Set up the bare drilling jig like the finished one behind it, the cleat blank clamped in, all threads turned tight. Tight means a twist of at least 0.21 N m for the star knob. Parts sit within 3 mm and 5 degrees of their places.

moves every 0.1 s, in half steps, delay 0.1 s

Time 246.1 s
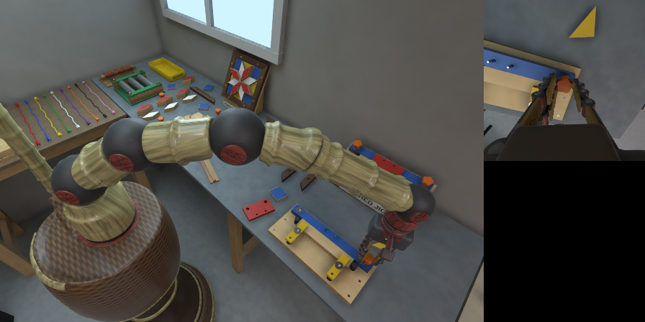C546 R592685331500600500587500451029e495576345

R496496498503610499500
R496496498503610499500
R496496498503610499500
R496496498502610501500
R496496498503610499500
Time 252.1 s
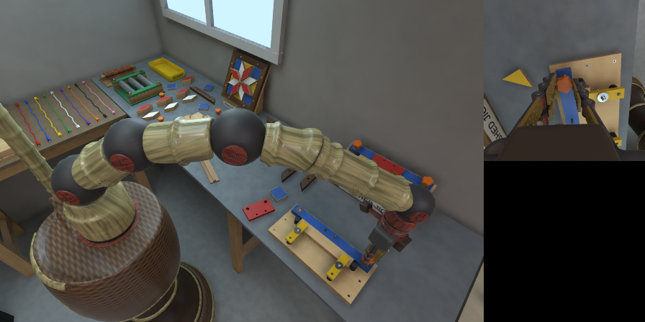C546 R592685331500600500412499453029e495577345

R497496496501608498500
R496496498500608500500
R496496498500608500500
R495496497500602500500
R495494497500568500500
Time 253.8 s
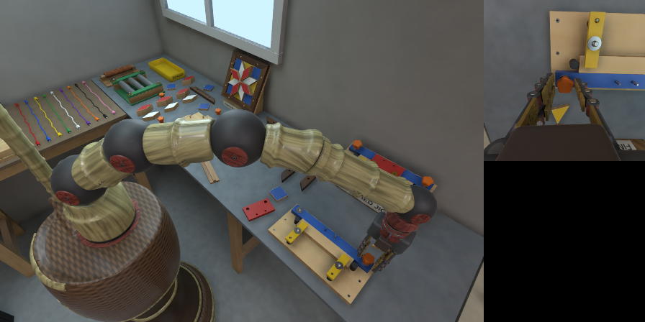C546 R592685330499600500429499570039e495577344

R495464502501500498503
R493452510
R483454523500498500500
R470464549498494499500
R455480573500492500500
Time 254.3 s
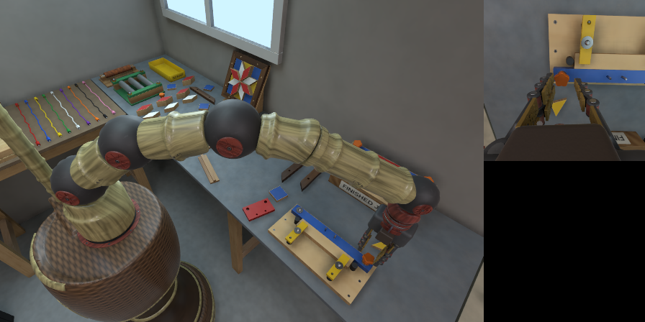C546 R591677333500600501429500570039e492571346

R444490590499492502500
R441494595499490502500
R442496598500486500500
R442496598502482501500
R440496597502480501500
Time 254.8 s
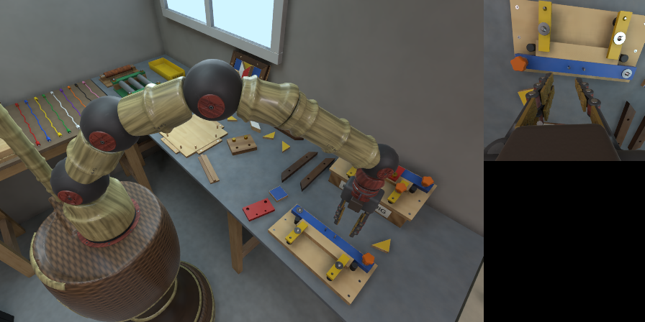C546 R578675356500600499422501563042e483558358

R441496595502478501500
R440496597502476501500
R442494598500472500500
R440496597500470500500
R443494596502468501500
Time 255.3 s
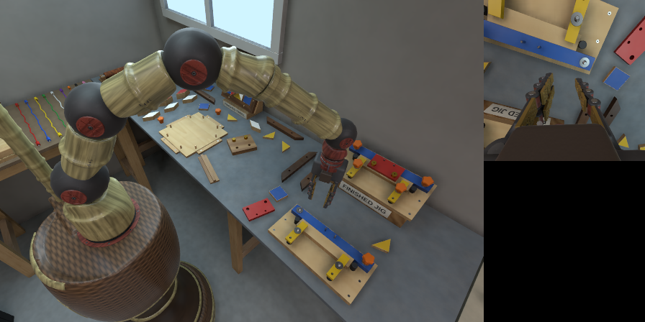C546 R562675382500600500411501545042e474549370

R440496597501466503500
R442496598502462501500
R442496598502462501500
R441496595502462501500
R440496597500462500500
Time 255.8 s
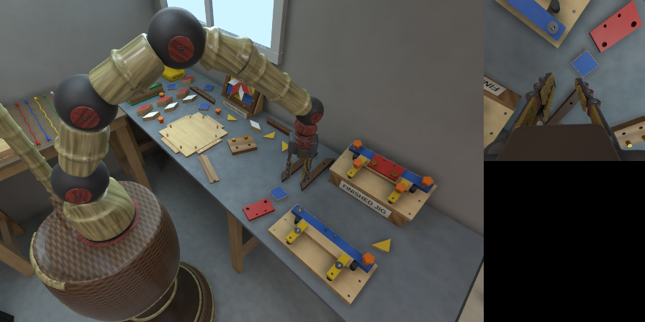C546 R548675408500600500401500513042e466545382

R440496597500460500500
R442496598502460501500
R443496596502462501500
R443496596502462501500
R442496598502462501500
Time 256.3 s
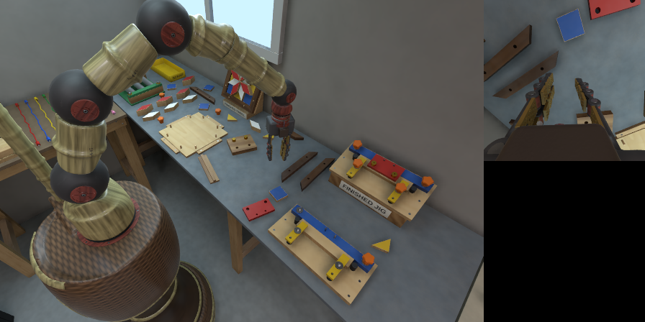C546 R533675434500600499403500477042e458543394

R442496598502462501500
R443496596502460501500
R443496596502460501500
R441496595502462501500
R441498595500462500500
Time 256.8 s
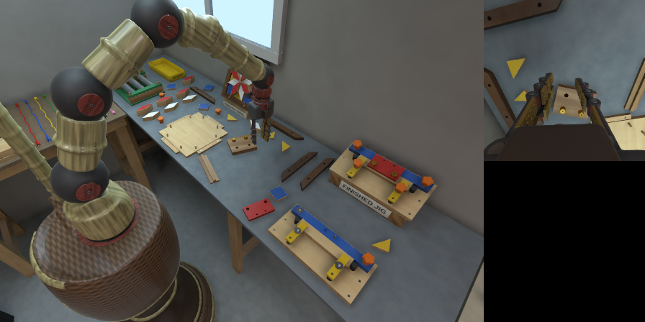C546 R519675458500600500415500447042e452544406

R443496596500462500500
R443496596502462501500
R444496595502462501500
R444496593502464501500
R444498595502466501500
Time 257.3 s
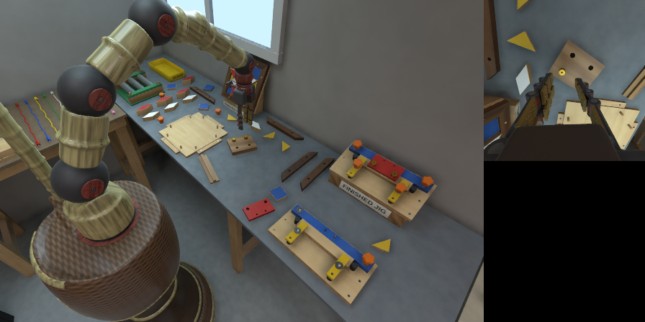C546 R502675487500600499442499419042e445548419

R444496595502470501500
R444496595503472499500
R444496595503474499500
R444496595502476501500
R444498593502480501500
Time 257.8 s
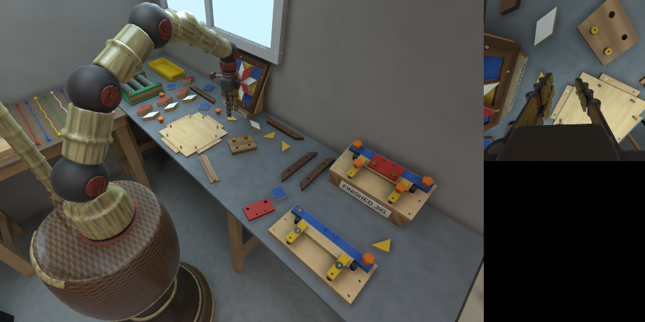C546 R487675513501600499467500406042e439556433

R444500593502482501500
R445508588502484501500
R451518580502486501500
R464534560503490499500
R476544537504492500500
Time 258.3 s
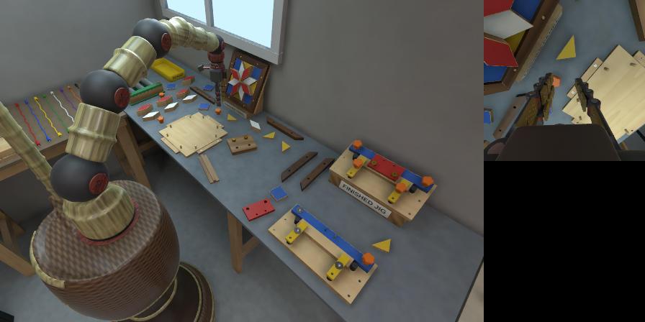C546 R473677538500600499483499402042e433570448

R488538514
R497524501502498501500
R502510496
hold
hold
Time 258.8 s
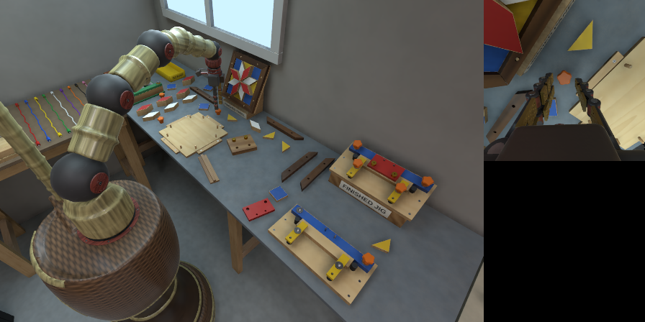C546 R470686544500600500487500401042e433578452

hold
hold
hold
R500496496
R502496492
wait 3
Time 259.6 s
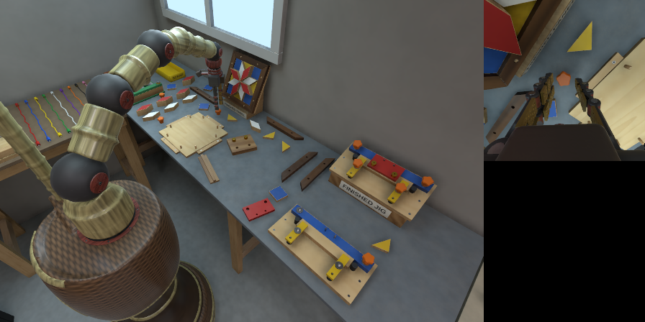C546 R470686543500600500487500401042e433578452

R499498497500508500500
R499500497500516500500
R499502497500526500500
R499502497502532501500
R499502497502528501500
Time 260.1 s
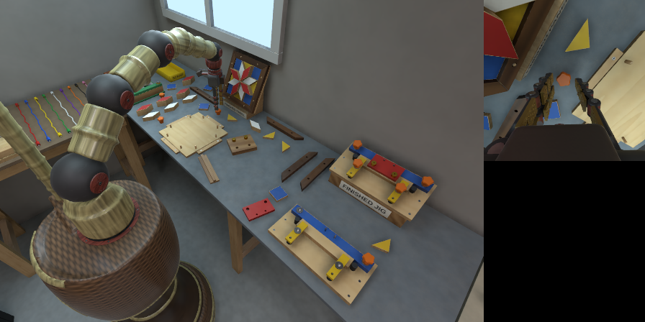C546 R470687543500600500476500403042e433578452

R499504497500518500500
R499514497500510500500
R499528497
R500528496
R500520496
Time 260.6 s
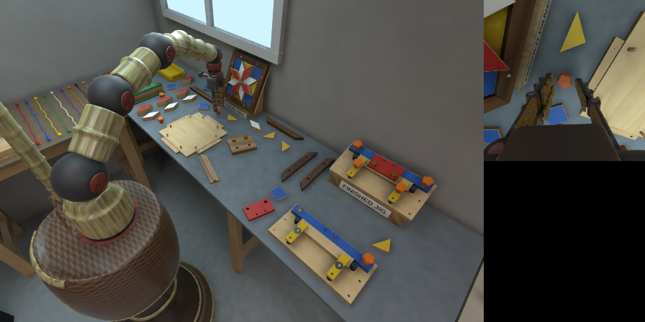C546 R470691544500600500461500408042e433581453

R499506497
hold
hold
R500496496501500498477
hold
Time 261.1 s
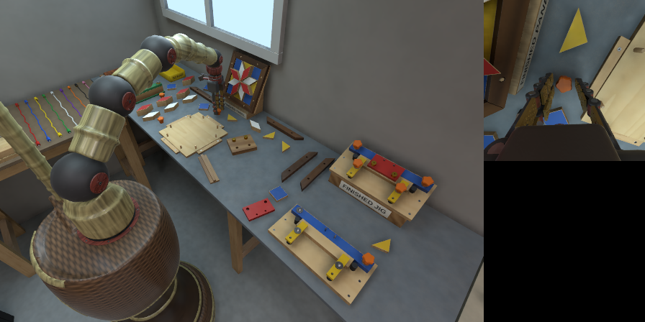C546 R470695544500600500461500408042e433582454

hold
hold
hold
hold
hold
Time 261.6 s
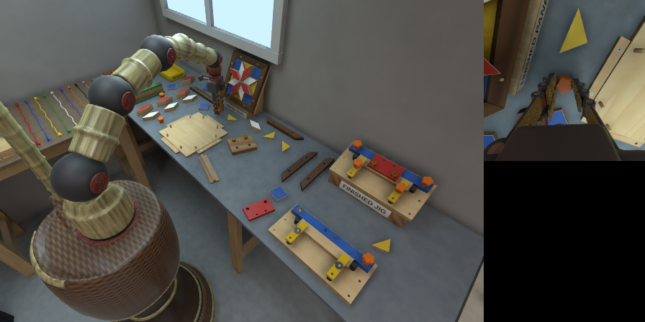C546 R470695543500600500461500408030e433582454

hold
hold
hold
R499480497
R499464497
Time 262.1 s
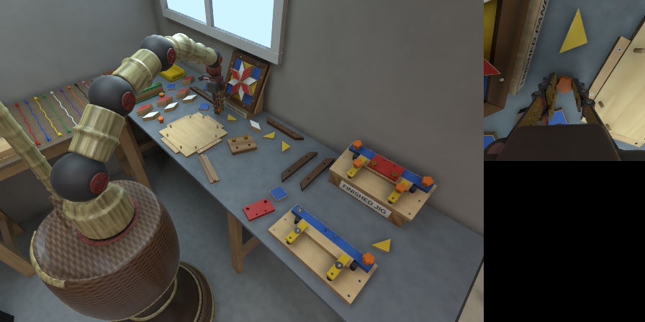C546 R470695543500600500461500408029e433582454

R499440497500498500500
R500428491499496502500
R508418481500490500500
R517424464500482500500
R526440441500474500500
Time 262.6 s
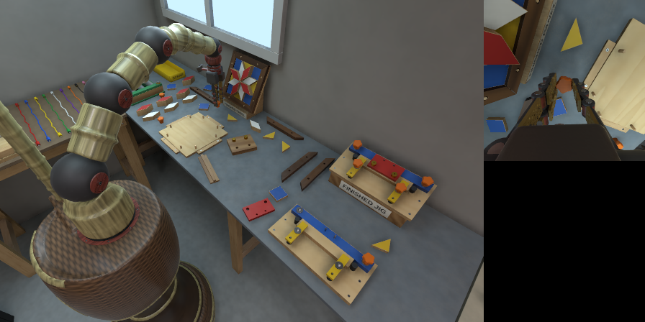C546 R471680542500600500464501407029e432573450

R535458421499468502500
R541478409497464501500
R543490405498462499500
R544496403498462499500
R544494403498462499500
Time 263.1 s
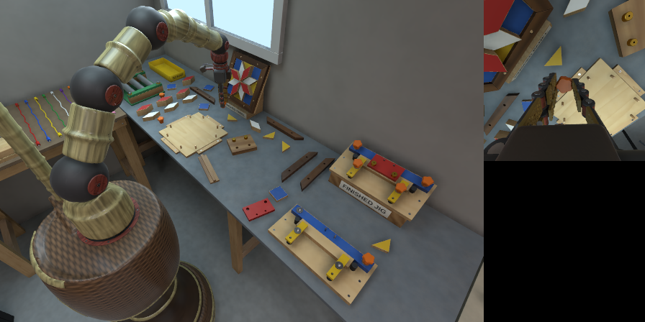C546 R479671525500600501490501401029e435557437

R542496402498462499500
R543496401498462499500
R545496402498462499500
R544496403498462499500
R544496403498462499500
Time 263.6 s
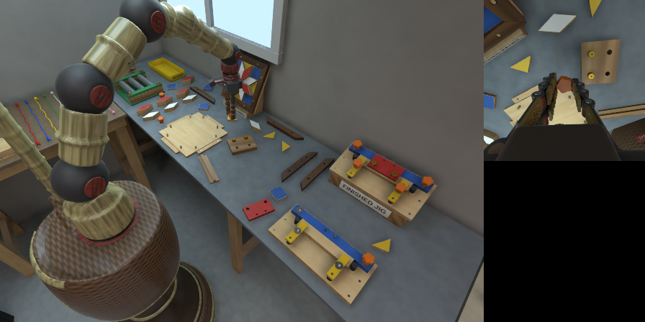C546 R491671497500600501529501404029e440547422

R544496403498462499500
R545496402498462499500
R545496402498462499500
R544498403498462499500
R544498403498462499500
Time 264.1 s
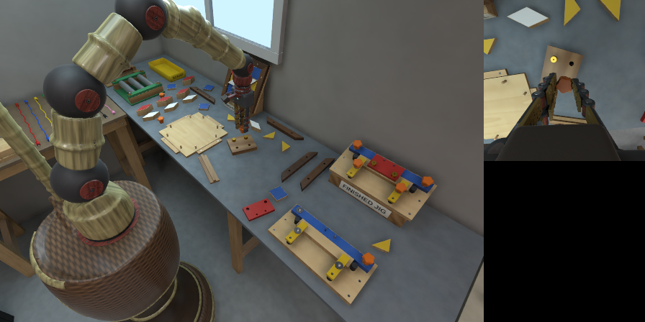C546 R503671472500600500560500420029e444541409

R544496403498462499500
R545496402498462499500
R544496403498462499500
R542498402498462499500
R544496403499462497500
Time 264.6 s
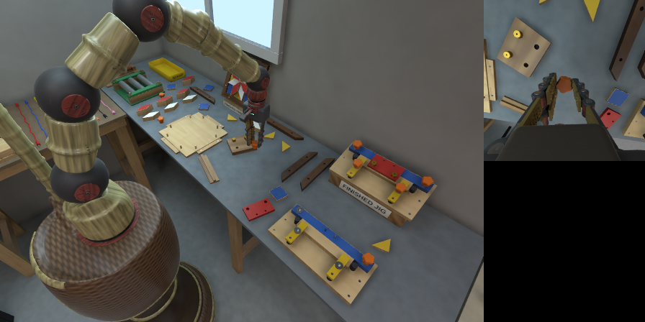C546 R514671449500600500582500443029e448538397

R544496403499462497500
R543496405498462499500
R543496405498462499500
R543498405498462499500
R541496404498462499500
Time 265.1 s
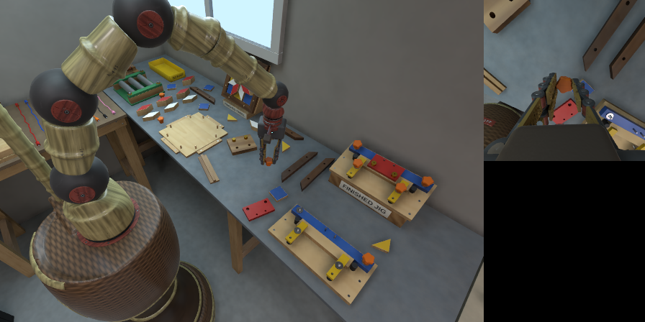C546 R525671423500600501597500475029e452536385

R541496404498462499500
R543496405498462499500
R543496405498462499500
R543496405499462497500
R540496406499462497500
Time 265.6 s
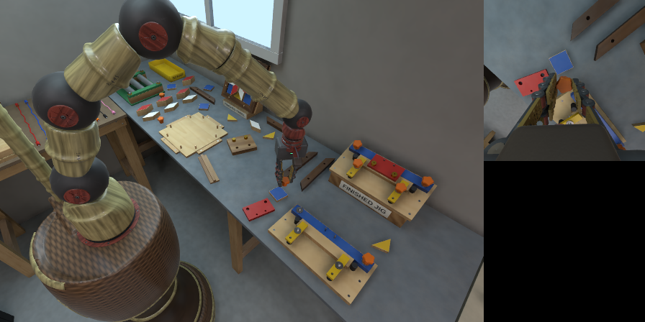C546 R538671395499600501599501514029e458538374

R540496406496462498500
R540498406496462498500
R542498407498462499500
R541496404498462499500
R541496404498462499500
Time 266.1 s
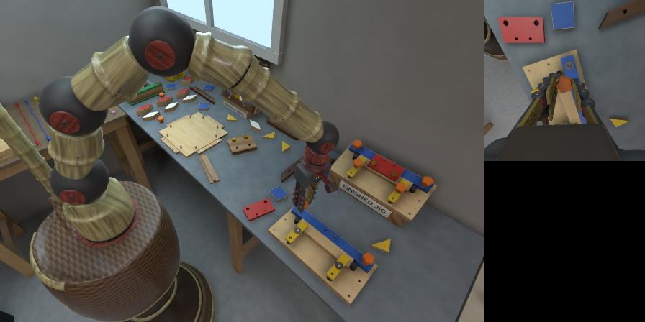C546 R550672370499600501588500547029e465541364

R540496406499464497500
R539496408499464497500
R540496406498462499500
R541496409498462499500
R537498416498464499500
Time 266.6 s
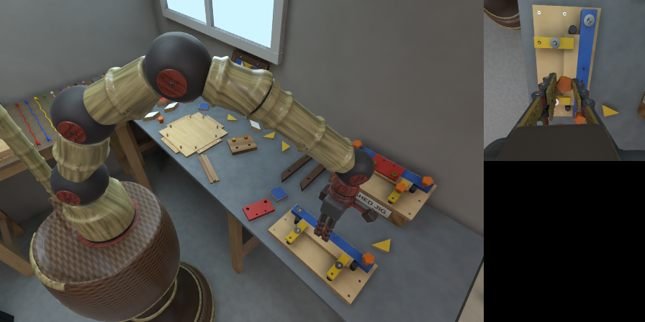C546 R562671344499600501567500574029e473547352

R531500428499470497500
R521508448499480497500
R510518467498488499500
R503522486498494499500
R499520497
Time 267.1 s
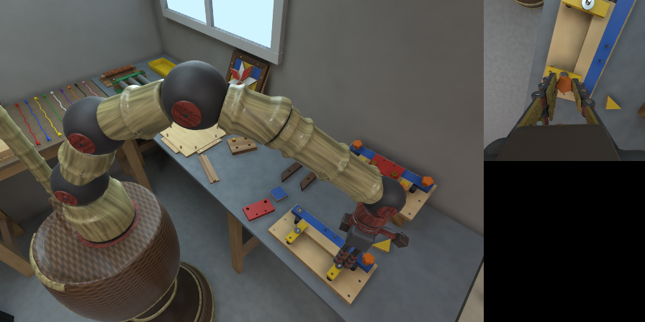C546 R570674327499600501548500588029e479554344

R497510501
R497502501
hold
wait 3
R496494503
R494494503
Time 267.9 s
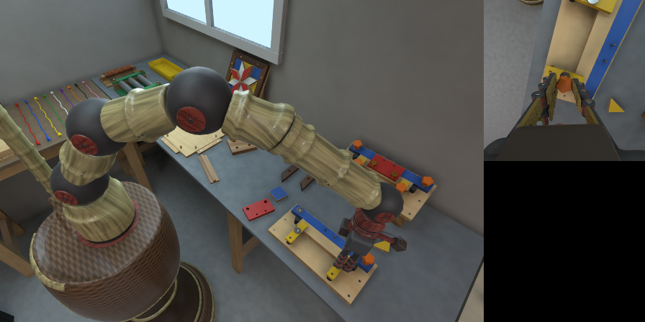C546 R570678327500600500547500588029e480556343

R494496503
hold
hold
hold
R497502501
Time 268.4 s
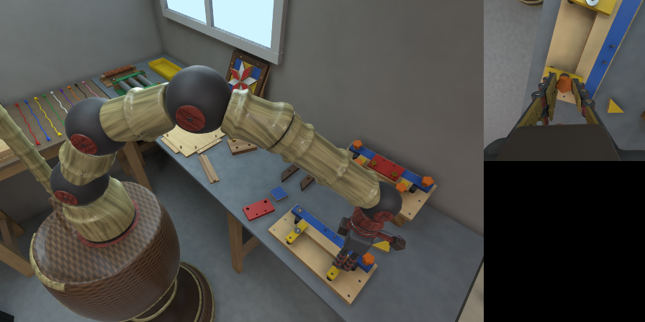C546 R569678328500600500547500588029e480556344

R497508501
R497510501
R498506499
R497506501
R497506501
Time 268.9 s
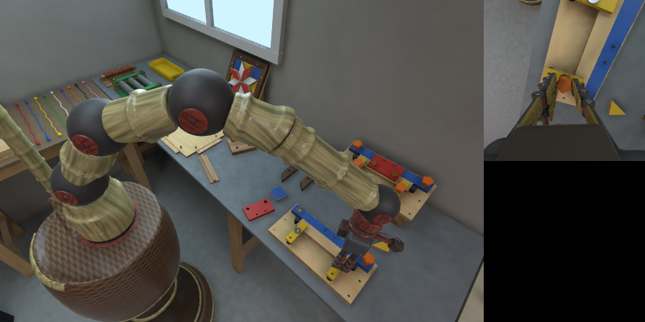C546 R570680328500600500547500588029e480557344

hold
hold
R496500500500544500500
R497498501500590500500
R497498501500610500500
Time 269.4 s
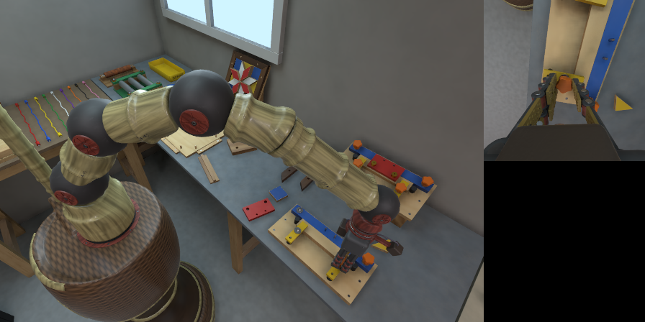C546 R570681328500600500565500576029e481557344

R498498499503610499500
R498498499503610499500
R498498499500610500500
R498498499500610500500
R498498499503610499500
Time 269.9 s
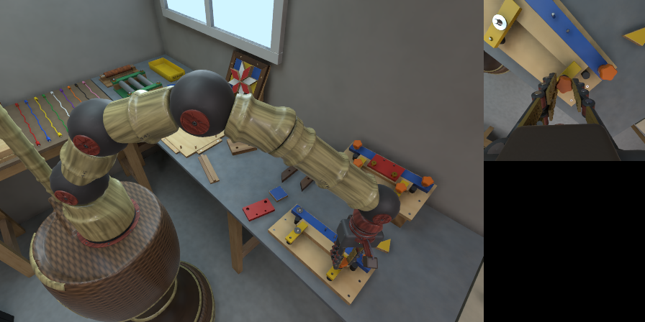C546 R570681328500600500600500496029e481558344

R497498496501610498500
R497498496500610500500
R497498496502610501500
R497498496501610498500
R497498496503610499500
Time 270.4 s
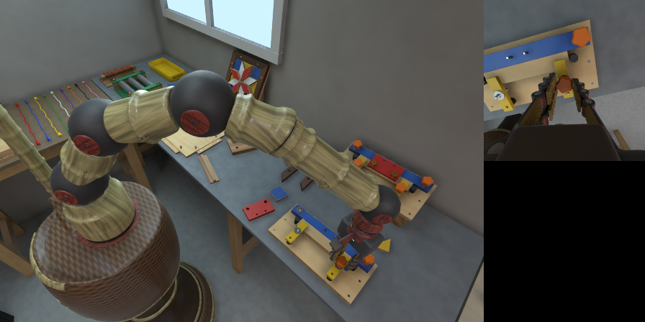C546 R570681328500600500540500409029e481558344

R496498495503610499500
R495498497502610501500
R495498497502610501500
R495498497503610499500
R495498497501610498500
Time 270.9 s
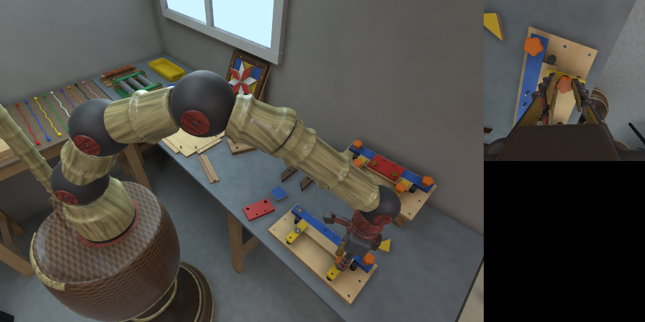C546 R570681327500600500444500417029e481558343

R495498497503610499500
R495498497503610499500
R494498499501610498500
R494498499500608500500
R494498499500608500500
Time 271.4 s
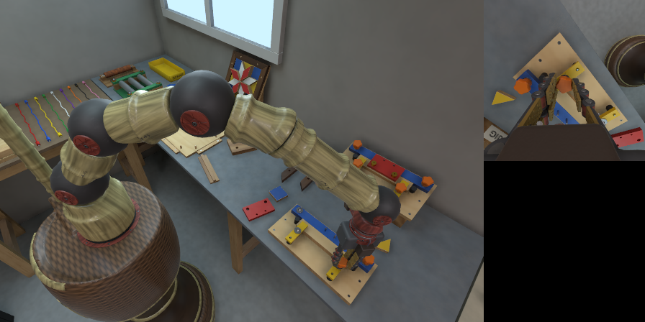C546 R570681327500600500400500503029e481558343

R494498499500610500500
R494498499500610500500
R494498499501610498500
R496498500503610499500
R496498500502604501510
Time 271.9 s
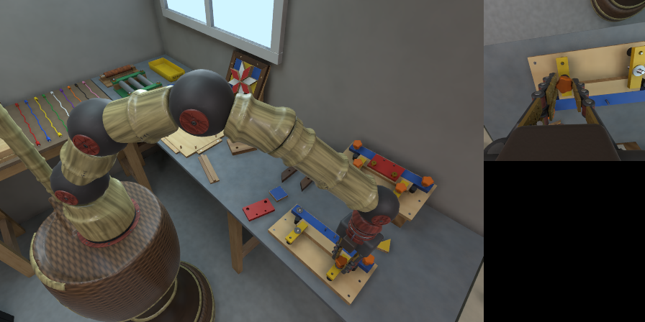C546 R570681327500600500441500581029e481557343

R496498500500566500500
R496498500500524500500
hold
R496496500
hold
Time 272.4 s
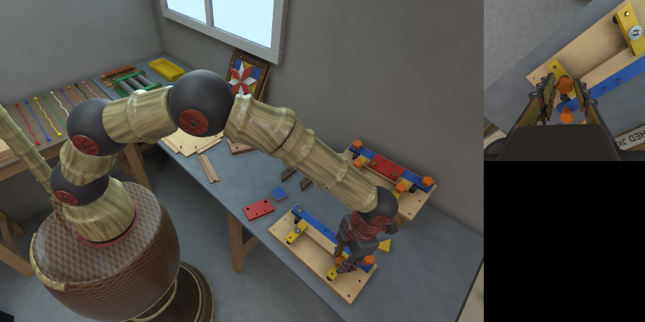C546 R569682327500600500487500599038e481557344

R497494501500492500500
R497496501500456500500
R497496501500416500500
R498496499500396500500
R498496499498392499500
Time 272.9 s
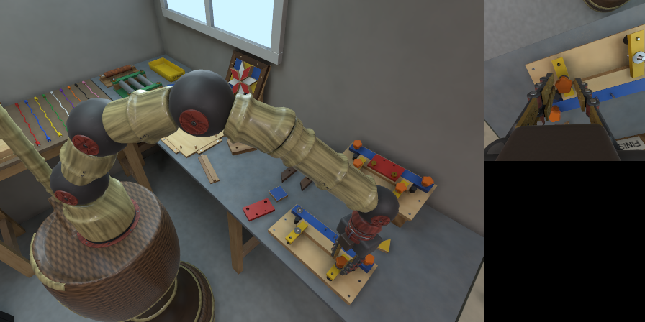C546 R569681328500600500456500590039e481557344

R498496499498390499500
R496496500500390500500
R496496500500392500500
R497496501500392500500
R497496501498392499500
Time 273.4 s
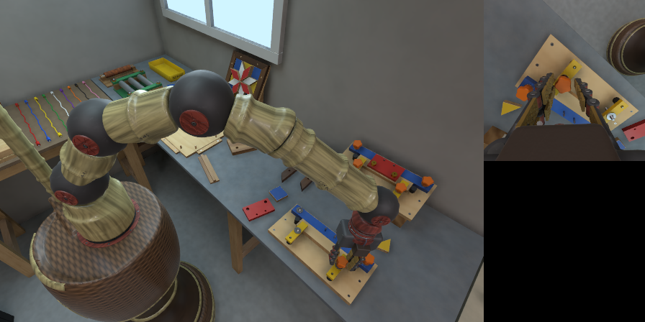C546 R569681327500600500400500502039e481557343

R498496499498392499500
R498496499500390500500
R498496499500390500500
R496496500498392499500
R496496500498392499500
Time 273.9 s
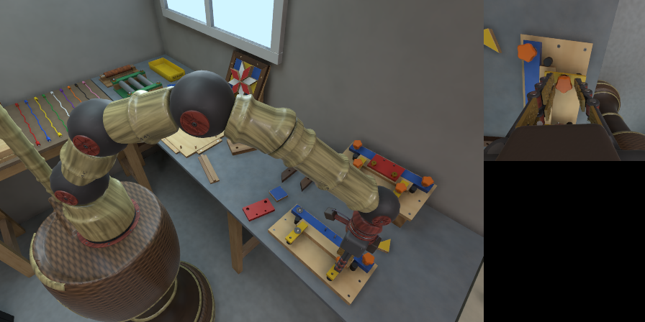C546 R570681327500600500445500417039e481558343

R497494501500392500500
R498496499500392500500
R498496499498392499500
R497496501498392499500
R497496501500390500500
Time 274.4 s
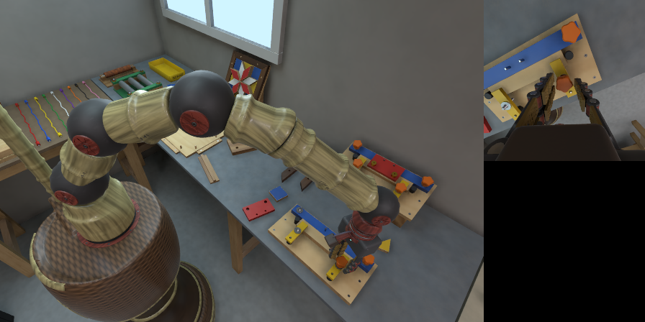C546 R570681327500600500540500408039e481558343

R497496501500390500500
R498496499498392499500
R498496499498392499500
R496496500500392500500
R496496500500392500500
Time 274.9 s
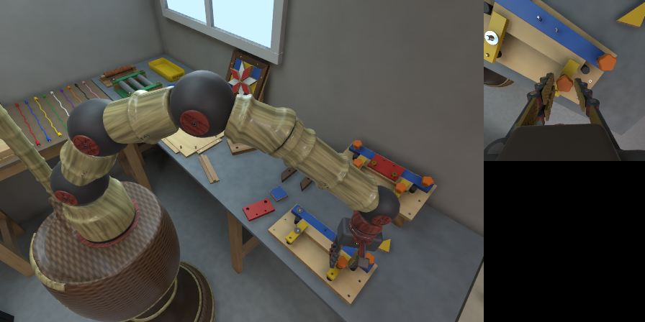C546 R570681327500600500599500484039e481558344

R498496499499392497500
R497496501499390497500
R497496501498390499500
R497496501500398500480
R498496499500432500500
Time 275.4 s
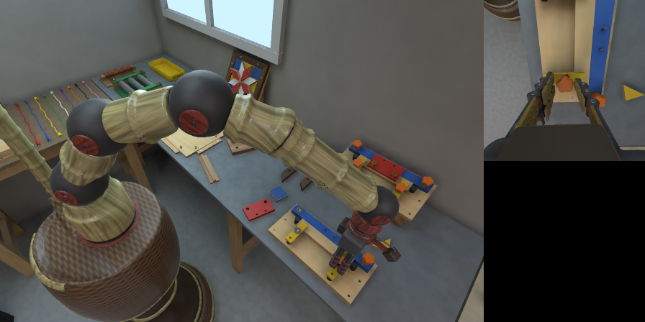C546 R570681327500600500567500575039e481557344

R496496498500466500500
hold
hold
hold
hold
